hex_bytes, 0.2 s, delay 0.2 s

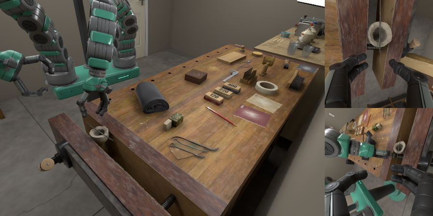R -360 314 569, 70 62 34, -25 67 -70, 45, tips 0 -32 130, 12 30 131, -12 31 131. L -255 460 599, -18 94 -30, -60 -35 -72, 49, tips 0 32 145, 12 -36 147, -12 -32 147. Camera 522, 2 58 81, 100 -4 0

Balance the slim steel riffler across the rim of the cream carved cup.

8027FF8028007FF800A538008008008008008008008008007C87E87667F08EB987A3280080080080080080080080D802
